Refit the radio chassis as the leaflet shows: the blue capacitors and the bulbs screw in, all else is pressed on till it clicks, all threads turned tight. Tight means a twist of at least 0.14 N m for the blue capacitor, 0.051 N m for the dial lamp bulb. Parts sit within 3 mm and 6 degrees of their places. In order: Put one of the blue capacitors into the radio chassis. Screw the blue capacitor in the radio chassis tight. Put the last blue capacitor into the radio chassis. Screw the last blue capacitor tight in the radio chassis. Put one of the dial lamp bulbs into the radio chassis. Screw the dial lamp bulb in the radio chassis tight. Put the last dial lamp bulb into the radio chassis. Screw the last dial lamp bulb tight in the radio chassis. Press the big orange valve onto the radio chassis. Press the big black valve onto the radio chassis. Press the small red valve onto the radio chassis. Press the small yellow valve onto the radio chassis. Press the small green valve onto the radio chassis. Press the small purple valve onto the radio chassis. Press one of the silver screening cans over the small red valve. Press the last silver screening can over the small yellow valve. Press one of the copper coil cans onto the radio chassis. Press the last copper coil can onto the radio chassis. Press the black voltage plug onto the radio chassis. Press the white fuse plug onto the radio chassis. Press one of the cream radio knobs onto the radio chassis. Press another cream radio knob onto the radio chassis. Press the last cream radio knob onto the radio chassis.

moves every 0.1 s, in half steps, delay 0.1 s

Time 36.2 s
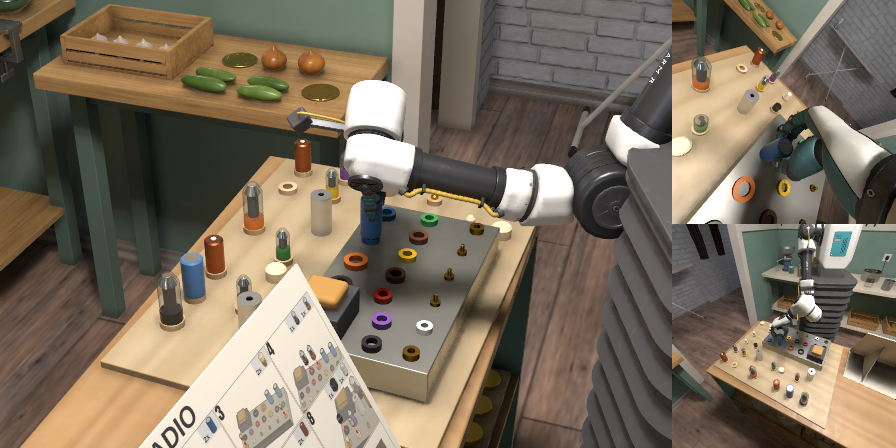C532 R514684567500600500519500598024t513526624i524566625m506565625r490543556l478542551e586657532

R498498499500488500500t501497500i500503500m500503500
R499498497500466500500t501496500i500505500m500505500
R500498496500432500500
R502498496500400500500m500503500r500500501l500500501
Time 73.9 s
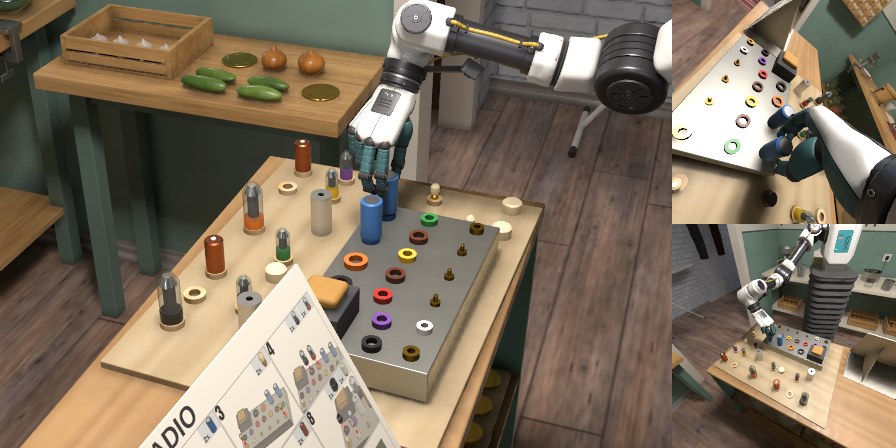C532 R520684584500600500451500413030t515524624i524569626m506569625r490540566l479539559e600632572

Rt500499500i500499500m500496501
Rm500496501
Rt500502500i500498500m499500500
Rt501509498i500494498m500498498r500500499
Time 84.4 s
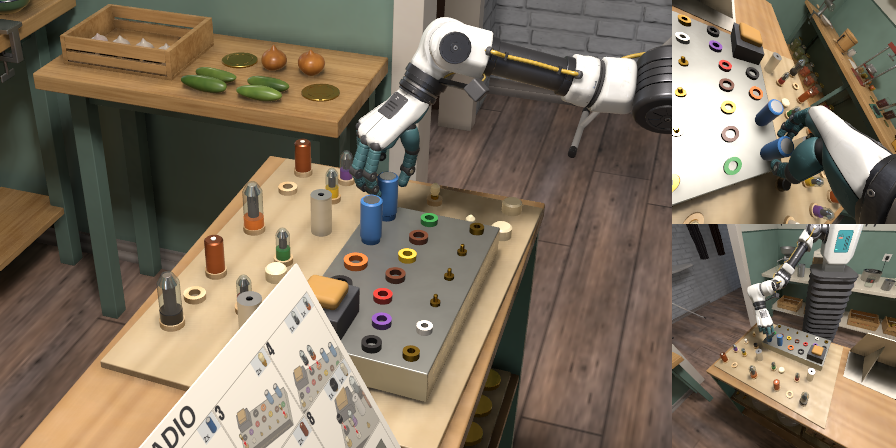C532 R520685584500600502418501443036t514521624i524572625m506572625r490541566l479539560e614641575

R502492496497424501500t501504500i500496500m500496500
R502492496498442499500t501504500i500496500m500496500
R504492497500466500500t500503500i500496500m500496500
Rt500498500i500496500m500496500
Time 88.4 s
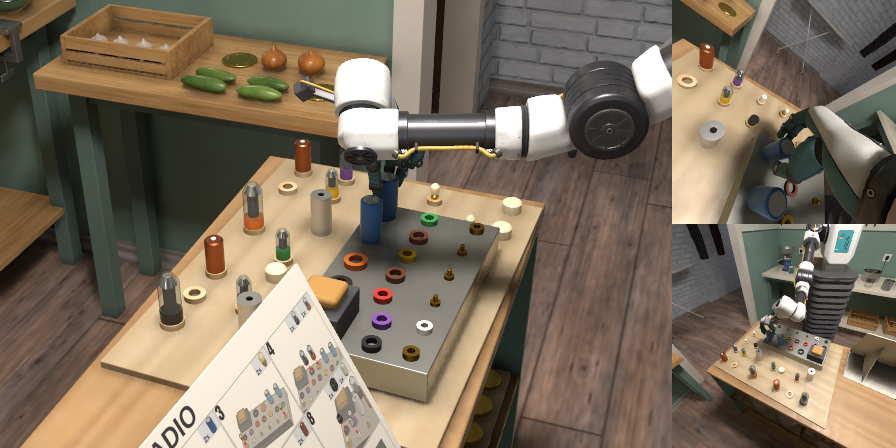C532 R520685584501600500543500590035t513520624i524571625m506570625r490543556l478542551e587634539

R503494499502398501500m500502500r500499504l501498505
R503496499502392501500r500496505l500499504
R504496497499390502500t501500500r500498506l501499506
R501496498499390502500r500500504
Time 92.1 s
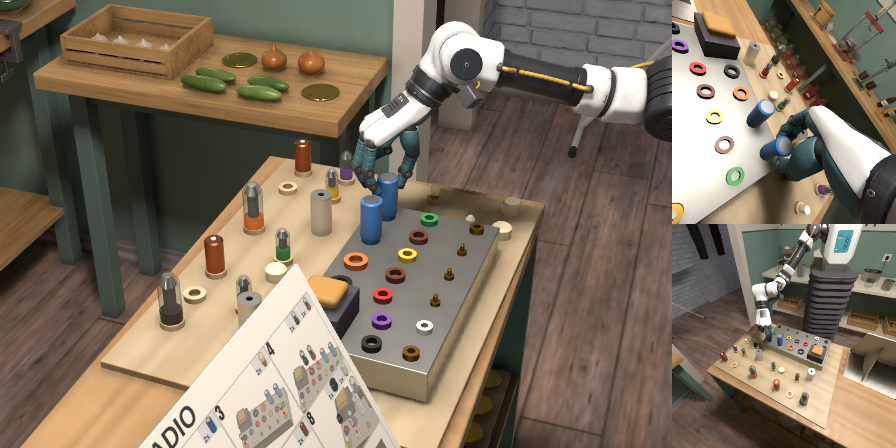C532 R520685584500600500402500480023t513528624i524566625m506564625r490542557l478541552e621646572

R501494494500614500500
R498494495500618500500
R498494495501620498500
R498494495503620499500
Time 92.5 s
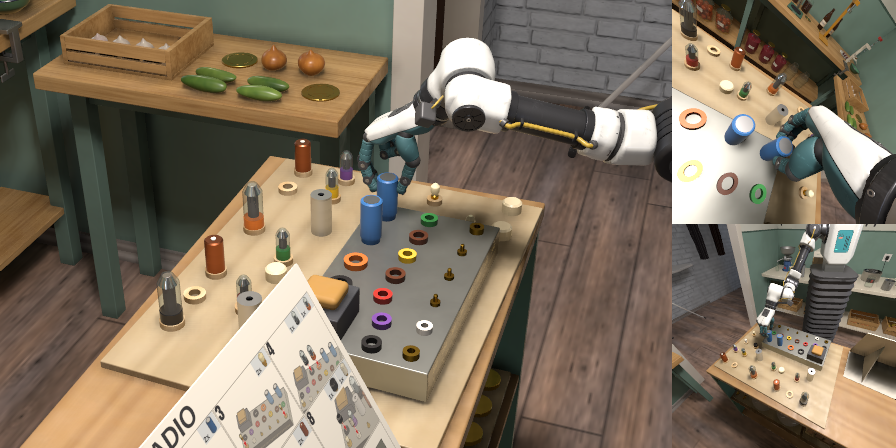C532 R521685584500600499421500561023t513527624i524566625m506564625r489542556l478542551e616654552

R497494496503620499500t508534485r500501500
R497494496501622498500
R497494496501618498500
R497494496501608498500
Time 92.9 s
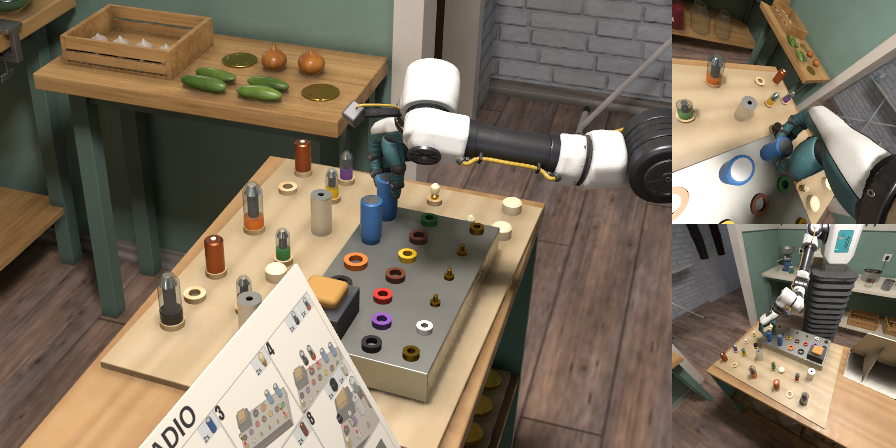C532 R521685584500600499489501599022t511527624i524565625m506564625r490543556l478542551e599646541

R499492497501600498500t513535485
R499492497500582500500
R502492496500560500500t519535485m499481491
R500492496500534500500
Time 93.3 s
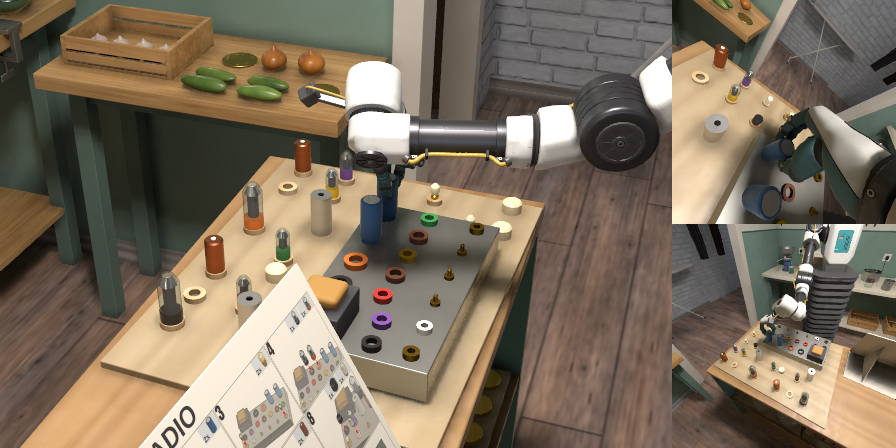C532 R520685584500600500548500588020t504529622i524563625m507565625r490543556l478542551e585632539

R500490496500516500500t523534486
Rt524534485
hold
Rt525535484i496483493m497481491
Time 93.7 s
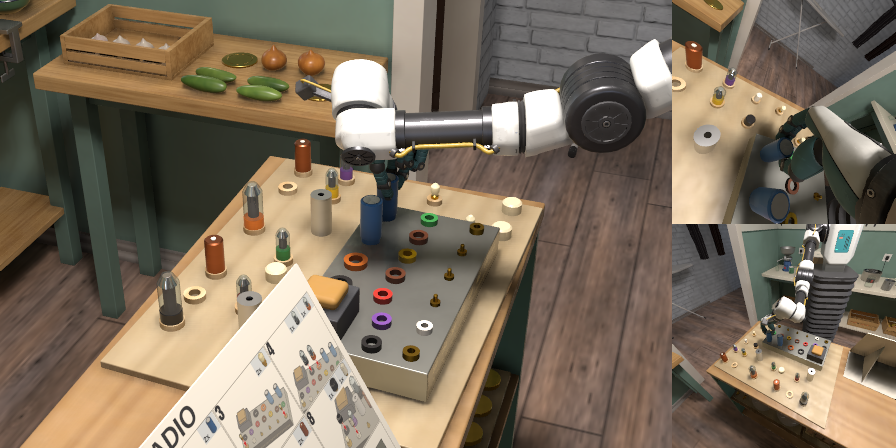C532 R521685584500600500556500583019t504529622i524563625m508565625r490543556l478542551e583630539

Rt516522493i497489496m498488495
Rt503504500i500498500m500498500
Rt500498500i500501500m501502500
Rt500496500i500503500m501504500
Rt503492500i500507500m500507499r500499501l500499501
Rt508492501i499508500m499506499r500500503
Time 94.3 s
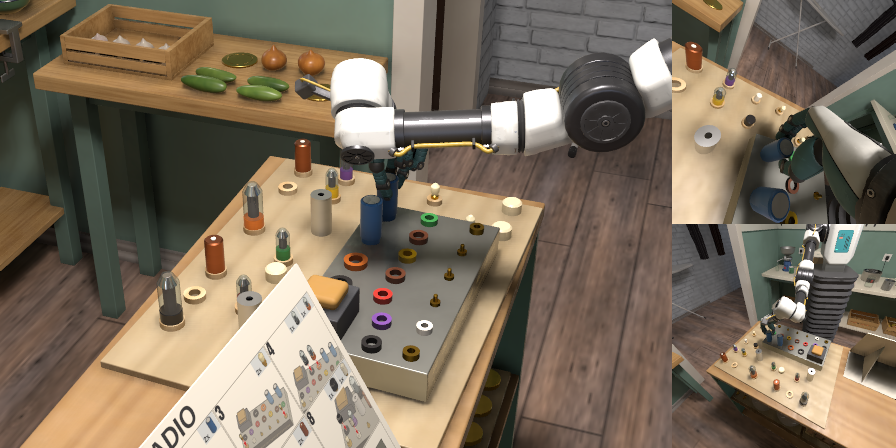C532 R520685584500600500557500582025t503527622i525566625m509568625r490543556l478542551e583630539

Rt509495502m498505500r500499505l501498505
Rt507499501i499501500m498501500r501497505l501499503
R503494499t504501501m499499501r500498506l501499506
R503486499t503501500
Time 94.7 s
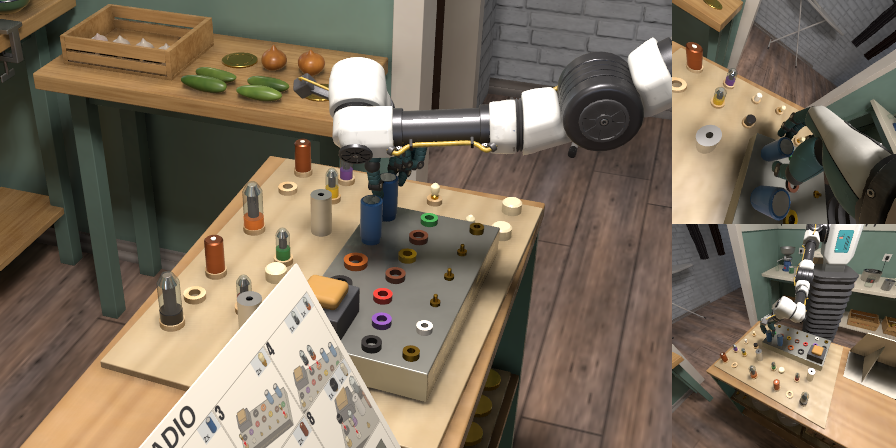C532 R520685584500600500557500582039t512520624i524574625m507574625r490541561l478540555e583629539

R503474499500498500500r500501503l500499504
R504460500500492500500t501501500r500500502
R509456505500480500500t500504500i500496500m500494499
R514462512500466500500
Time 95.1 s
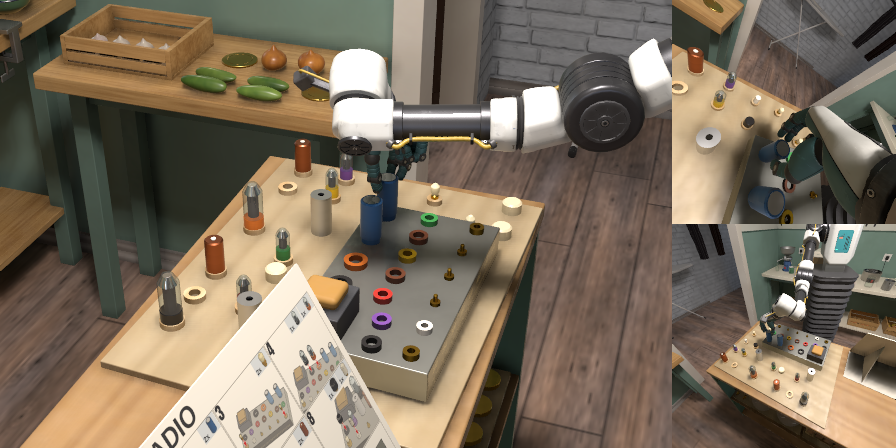C532 R520681584500600500555500583036t515521624i524572625m507573626r490541565l478539559e584630539

R518474518500452500500t500504500i500496500m500495500
R519484523500442500500t500503500i500496500m500496500l501500500
R520492526502436501500t500503500
R520498526502434501500t500503500
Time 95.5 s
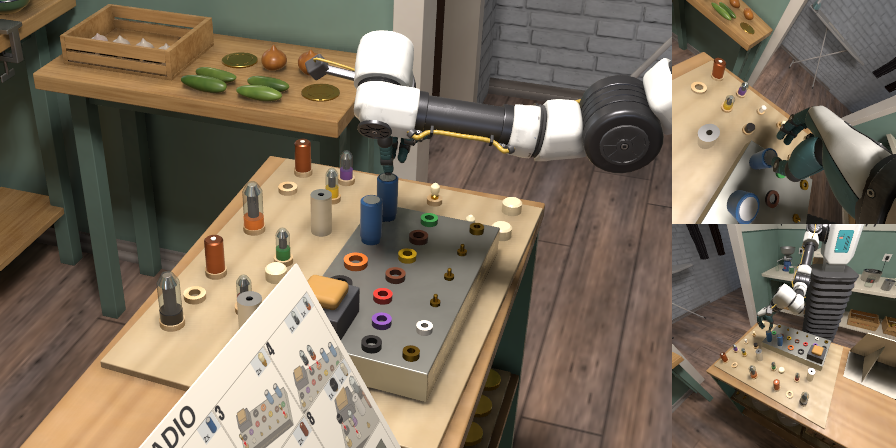C532 R523676588500600499523501597025t515526624i524566625m507566625r490540566l479539559e596643544

R522502527502432501500t501505499i500498499m500497499
R523506525500430500500t500501500i500499500m500500501
R523508525500432500500t501506499i500497500m500497500r500500499
R520510526500432500500t500499501i500500501m500502501r500500501
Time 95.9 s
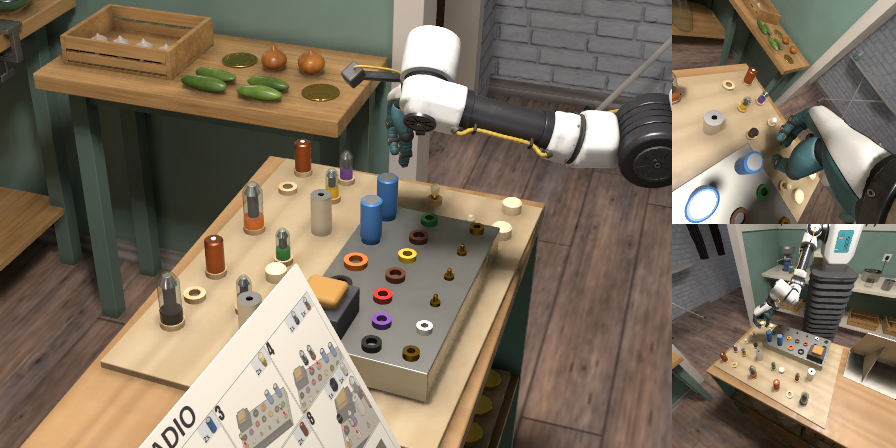C532 R526677593500600500483500599019t515529624i524564625m507563625r490540566l479539559e607649551

R520510526500432500500r500500501
R520512526500432500500m500502500
R523512525500432500500i500501500
R522514527499432502500
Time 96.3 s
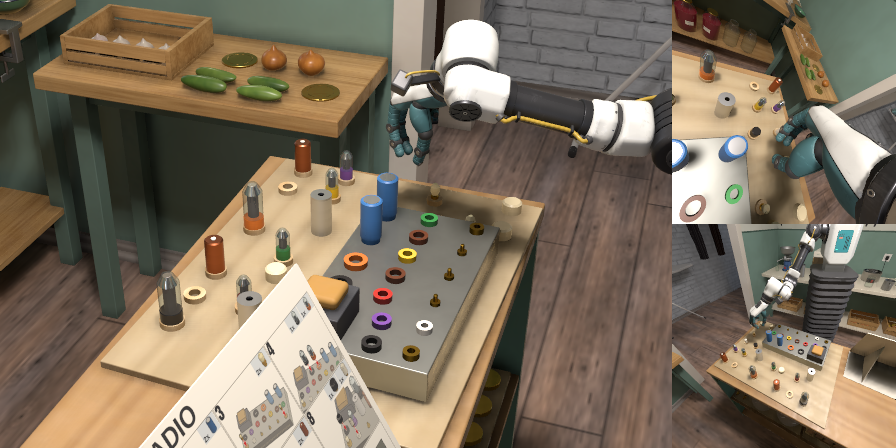C532 R530679599501600500441500581020t515529624i524564625m507565626r490540567l479539559e621651564

R522514527499432502500
R520516526499432502500
R520516526499432502500
R519518528500432500500
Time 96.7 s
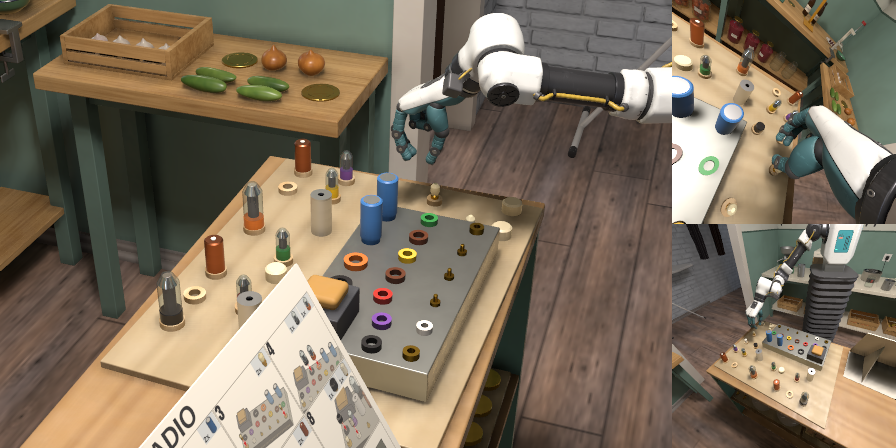C532 R534683604500600501411500546021t515529625i524565625m507565625r490540567l479539559e635645581

R521518529498434499500
R519520528498434499500
R519520528499436502500
R517522524499440502500
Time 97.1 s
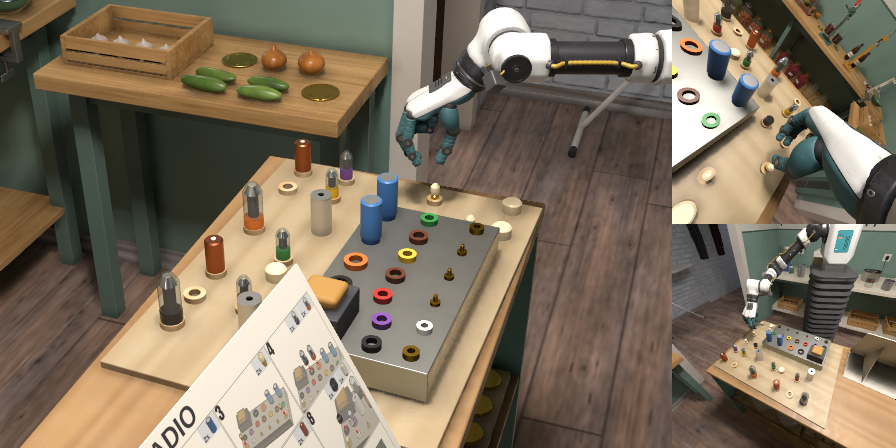C532 R538688610501600500400501496021t515529625i524565625m507565625r490540567l479539559e640632594

R516522522500448500500
R512522515500458500500
R510520512500468500500
R506518505500478500500
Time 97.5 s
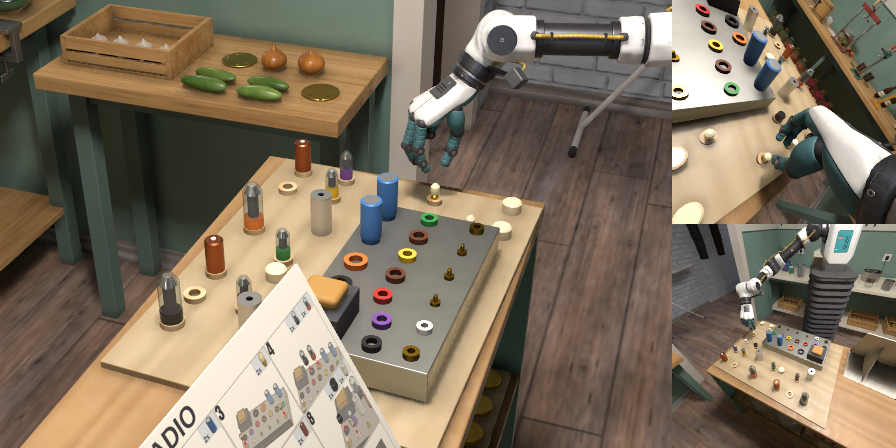C532 R541692614500600500406500466021t515529625i524565625m507565625r490540567l479539559e636631594

R504514502500488500500
hold
hold
R504496497500500500500
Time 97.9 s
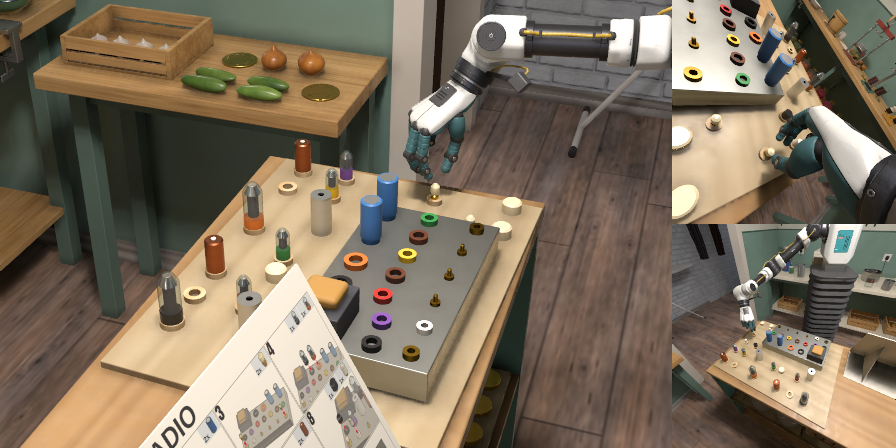C532 R541696615500600500410500457021t515529625i524565625m507565625r490540567l479539559e632631593

hold
hold
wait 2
R501498498
R498498499
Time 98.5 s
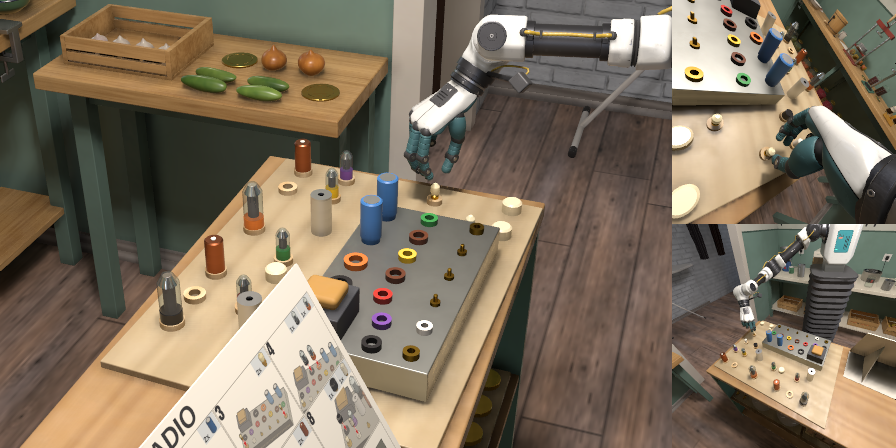C532 R541696615500600500410500457021t515529625i524565625m507565625r490540567l479539559e633631593

hold
hold
hold
R502502496
R504508497
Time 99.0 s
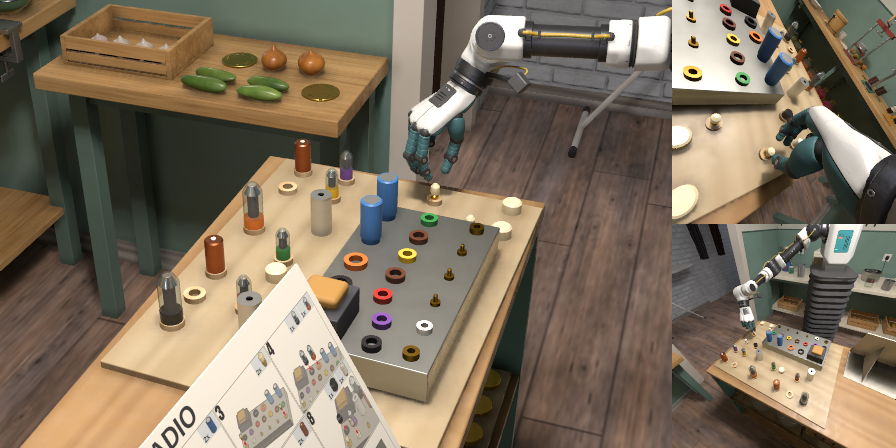C532 R541696615500600500410500457021t515529625i524565625m507565625r490540567l479539559e632632593

R504518497
R503520499
R502524496
R502520496t500506500i500495500m500495500
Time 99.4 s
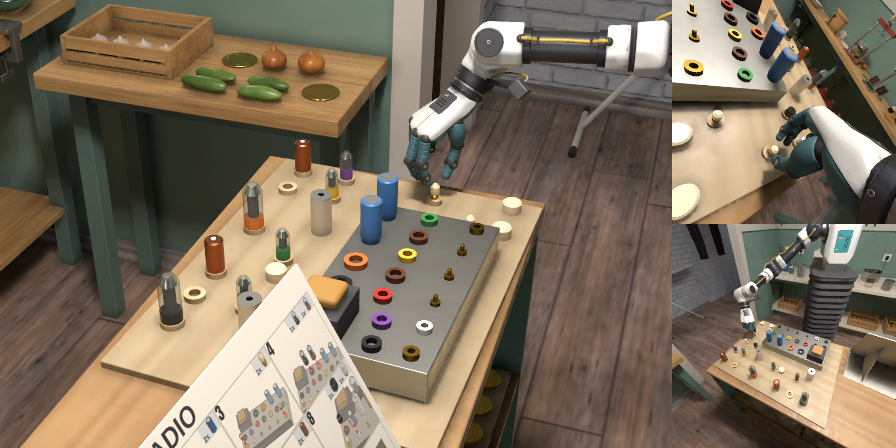C532 R541700615500600500410500457021t515529625i524565625m507565625r490540567l479539559e631634591

R502516496
R501508498t500506500i500495500m500495500
R501504498t500505500i500495500m500495500
Rt500505500i500495500m500495500
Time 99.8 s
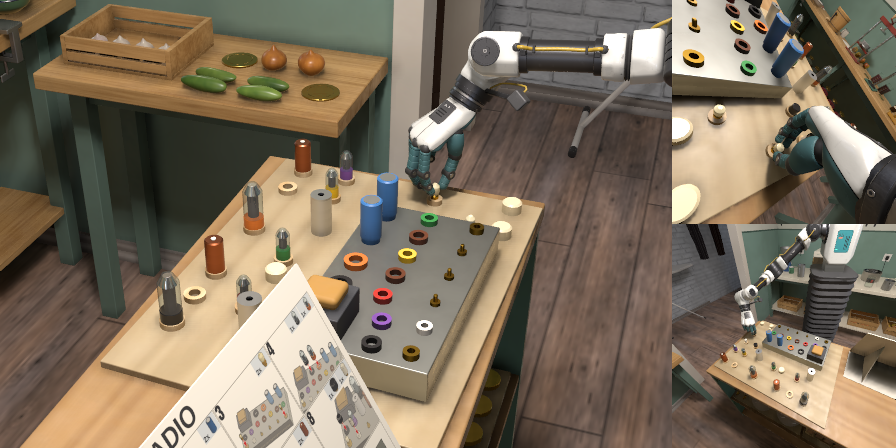C532 R541703615500600500410500457010t515534625i524560626m507559625r490540567l479539559e629635589

Rt500500499i500499500m500495500
Rt500505498i499497499m500499499r500500499
Rt501511497i499495498m499497498r500500497l500501498
Rt501516495i499493497m499496497l500500497
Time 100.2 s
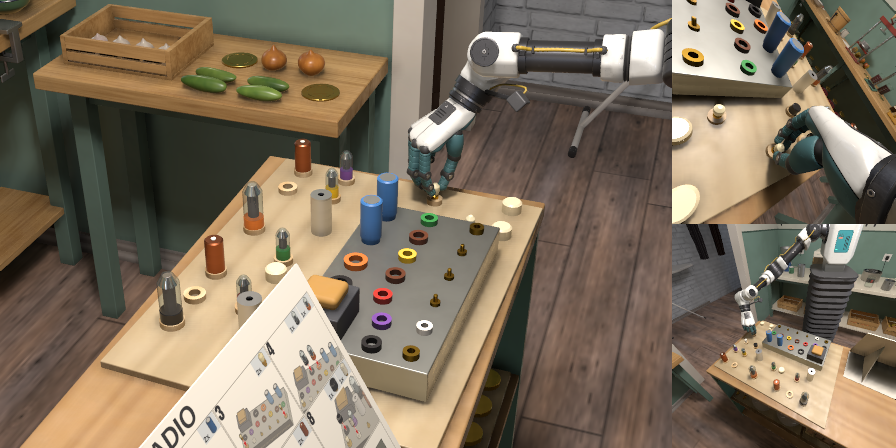C532 R541703615500600500410500457008t515534625i524558626m507556626r490540566l479539559e629635589

Rt501514496r500500497
R502492496i498492498m500495498r500500497l501500498
R500484496t502513496i498492498r500500497l501501498
R502472492500498500500i498491497r500500497l501501498
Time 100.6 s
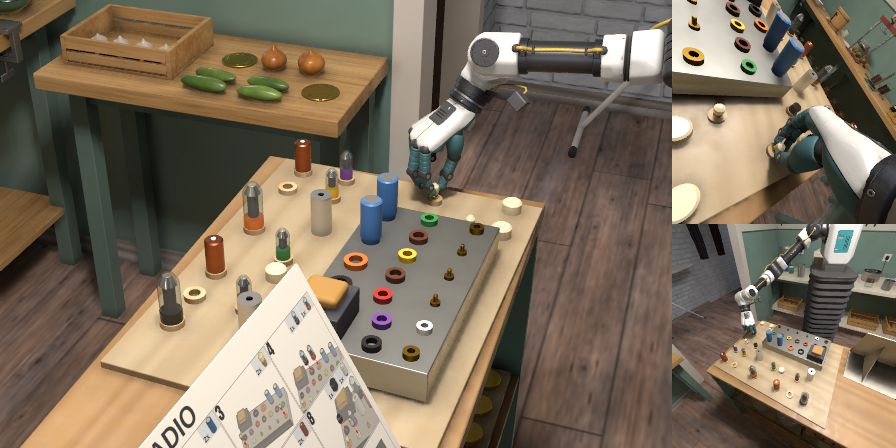C532 R542703615500600500410500457006t515537624i524559626m506557625r490540562l479539556e630634590

R504462484500496500500m500494497r500500497l500500498
R510458467500490500500t502514495l500500498
R516456447500482500500r500501497l500500498
R521456428500474500500l500501498
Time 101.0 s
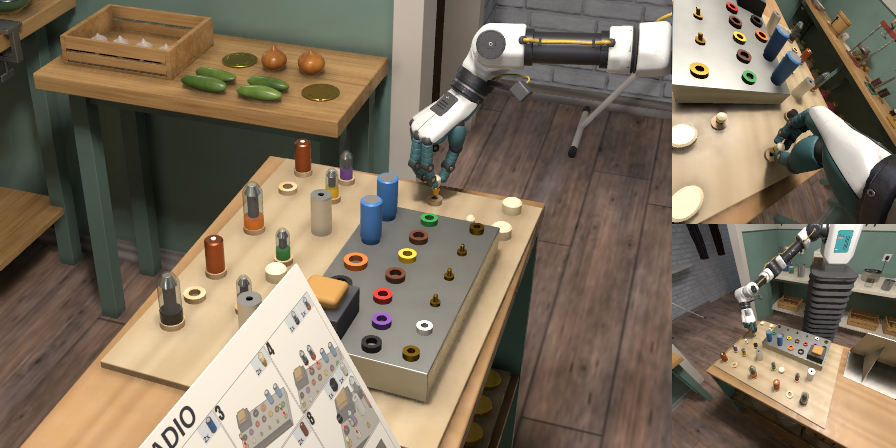C532 R542697611500600500412500453005t515537624i524558626m506556625r490540559l479540553e635632593

R524454414500470500500
R527454404500466500500
R529456400500464500500i498491497r500501499l500501499
R526460406498466499500
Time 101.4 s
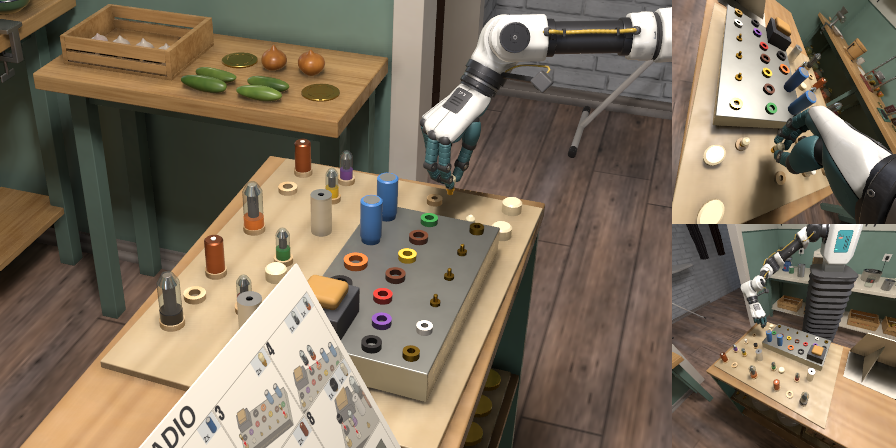C532 R547689597499600501422500438005t515537624i524558626m506556625r490541557l479541552e641628597

R523464415498470499500
R521472425498474499500t503514495r499501499
R516480438500478500500
R512490455500484500500
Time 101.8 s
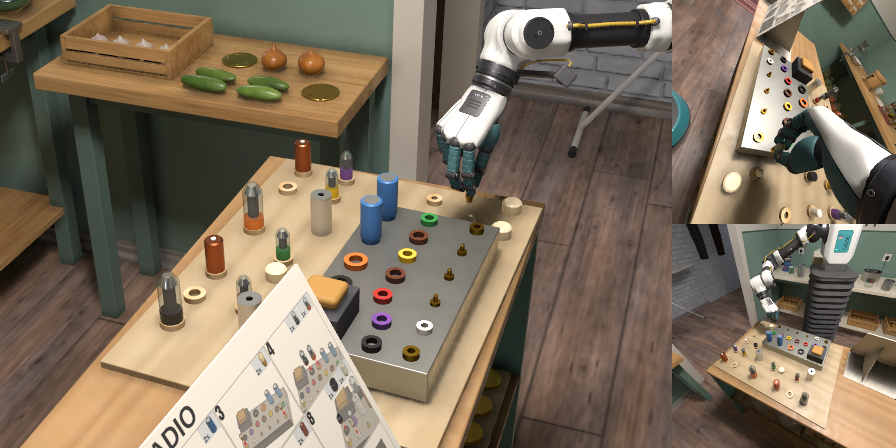C532 R552682579499600501438500422005t515537624i524558626m506556625r490542556l478542551e644626599

R507496470498488499500
R505502482
hold
hold
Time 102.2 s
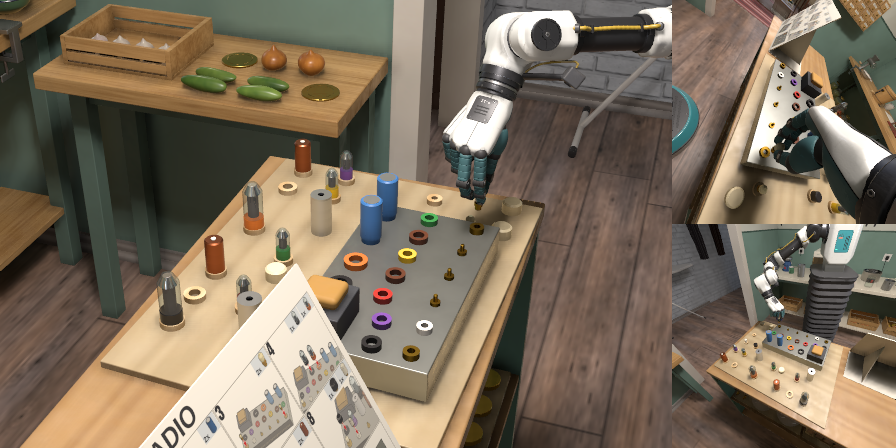C532 R553682574500600500443500418005t515537624i524558626m506556625r490542556l478542551e644628597

R499496497
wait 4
R499498497
hold
Ri498490496
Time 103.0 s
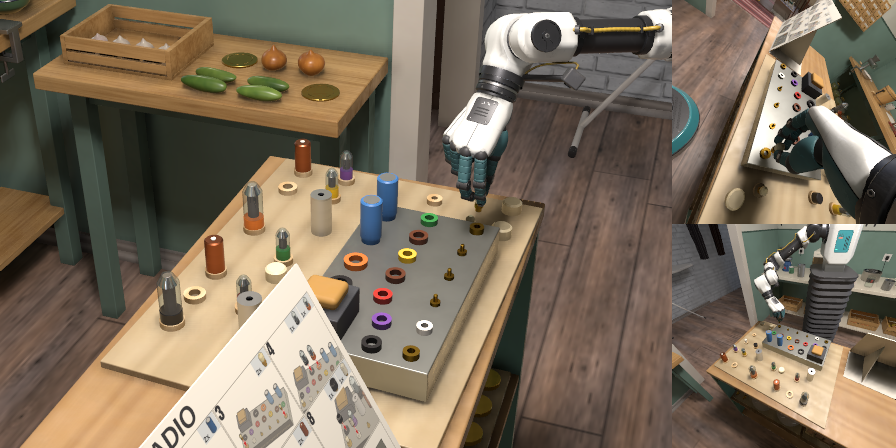C532 R553682574500600500443500418005t515537624i524558626m506556625r490542556l478542551e644629597

hold
hold
R498508499
R498518499
